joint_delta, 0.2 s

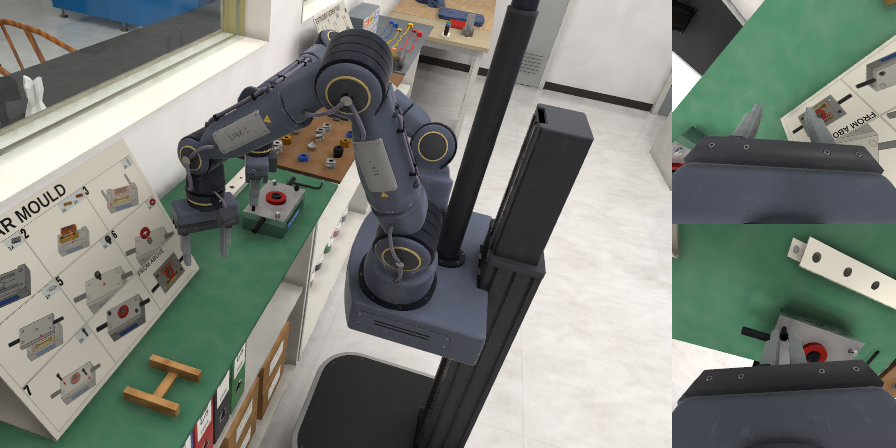R joints 1 63 61 93 -66 83 -126, 423 42 85, 1 -1 -100, 42 -91 1, 12. L joints 2 20 -4 108 -24 52 -36, 422 274 86, 0 0 -100, 71 71 0, 61. Torso joints 508. Base. Camera 45 984 724, 16 -81 -56, -95 -27 13

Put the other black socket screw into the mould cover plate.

R501504495504495494502488 B500500500
